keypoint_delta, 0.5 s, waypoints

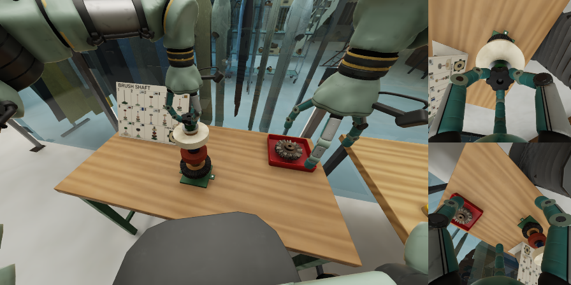R 234 227 244, 0 100 0, -100 0 4, 134, tips 0 -75 146, 65 37 147, -65 37 147. L -78 245 376, -1 100 0, 65 1 -76, 34, tips 0 25 146, 21 -13 146, -23 -11 146. Base. Head -7 43. Camera 554, 0 69 73, 100 0 0

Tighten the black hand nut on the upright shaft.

R499500499505499501496499501t500500500i500500500m500500500 L499500500529499490472499509t500516500i512494500m489492500 B500500500
